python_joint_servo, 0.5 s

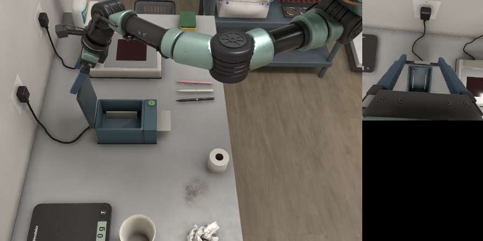R joints 12 92 98 72 104 62 -44, 489 -461 257, 32 -32 -89, -71 -71 0, 78. Torso joints 781. Camera 792 158 1008, -44 -35 -83, -68 73 5
arm.servo_j([0.205, 1.614, 1.718, 1.262, 1.810, 1.085, -0.773])
arm.gripper.move(0.078)
torso.move(0.781)

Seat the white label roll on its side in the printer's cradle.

arm.servo_j([0.109, 1.621, 1.714, 1.410, 1.830, 1.051, -0.780])
arm.gripper.move(0.080)
